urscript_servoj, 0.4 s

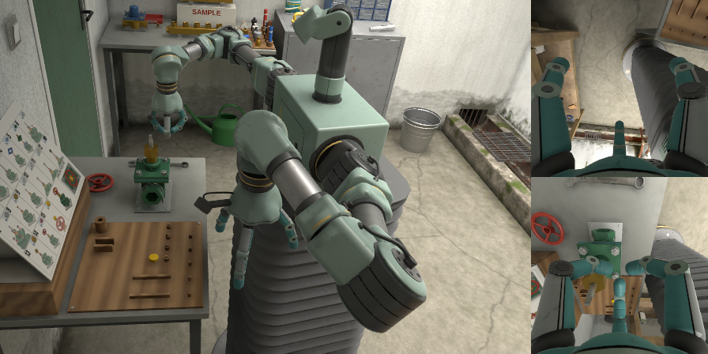R joints 92 84 -89 127 -126 112 46, 338 -412 204, 1 -1 -100, -77 63 -1, 21, tips 0 -19 132, 16 9 132, -16 9 132. L joints 120 68 -82 137 -104 133 -35, 278 298 366, 0 0 -100, 50 -87 0, 142, tips 0 82 147, 71 -41 147, -71 -41 147. Torso joints 412. Base. Camera 487 890 967, -29 -77 -57, -95 29 9
servoj([1.6038, 1.4631, -1.5611, 2.2144, -2.1952, 1.9529, 0.8021]) # right
rq_move(218) # right
set_thumb([0.000, -0.019, 0.132]) # right
set_index([0.016, 0.009, 0.132]) # right
set_middle([-0.016, 0.009, 0.132]) # right
servoj([2.0914, 1.1921, -1.4267, 2.3900, -1.8224, 2.3232, -0.6130]) # left
rq_move(0) # left
set_thumb([0.000, 0.082, 0.147]) # left
set_index([0.071, -0.041, 0.147]) # left
set_middle([-0.071, -0.041, 0.147]) # left
set_torso([0.412])
set_base([0.000, 0.000, 0.0000])

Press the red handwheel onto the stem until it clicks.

servoj([1.5138, 1.4842, -1.6131, 2.2123, -2.1986, 1.7967, 0.5293]) # right
rq_move(217) # right
set_index([0.016, 0.009, 0.133]) # right
set_middle([-0.016, 0.009, 0.133]) # right
set_base([0.000, 0.000, -0.0002])
